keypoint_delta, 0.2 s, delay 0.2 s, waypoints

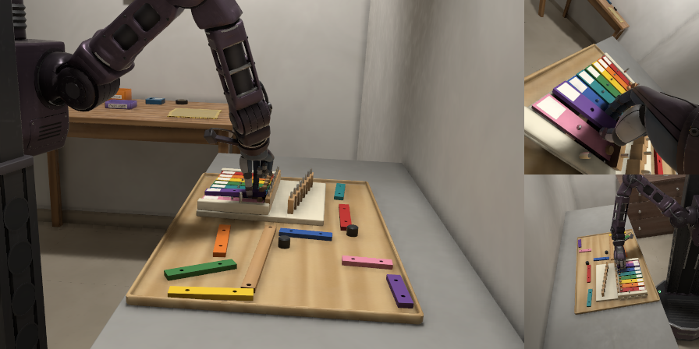R -12 349 1114, 3 100 -1, 13 1 99, 19, tips 12 24 104, 20 55 105, 5 55 105, -8 33 51, -18 35 43. Base. Camera 401, 1 27 96, 100 -4 0

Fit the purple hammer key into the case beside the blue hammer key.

R500500500499500493501500507t500495500i500505500m500504500r500500500l500500501 B500500500
